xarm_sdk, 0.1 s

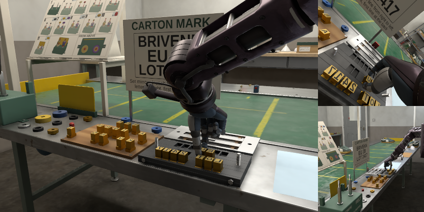R 416 -208 29, -1 -4 -100, 100 -2 -1, 12, tips 13 21 105, 13 55 106, 5 37 55, -9 36 49, -18 34 45. Base. Camera -54 -371 242, 84 48 -24, 49 -87 -1
arm.set_servo_cartesian([416.1, -207.5, 29.3, -179.4, 2.1, 88.9])
arm.set_gripper_position(127)
arm.move_thumb(12.9, 21.3, 104.7)
arm.move_index(13.0, 54.9, 105.7)
arm.move_middle(5.5, 37.1, 55.0)
arm.move_ring(-8.8, 35.5, 48.9)
arm.move_little(-18.3, 34.2, 44.8)
base.move(0.0, 0.0, 0.0)

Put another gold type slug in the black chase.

arm.set_servo_cartesian([416.0, -207.5, 43.9, -179.4, 2.1, 88.9])
arm.set_gripper_position(195)
arm.move_thumb(12.9, 18.3, 104.7)
arm.move_index(12.9, 60.8, 105.3)
arm.move_middle(5.5, 37.1, 59.0)
arm.move_ring(-8.8, 34.5, 53.9)
arm.move_little(-18.2, 34.1, 45.7)
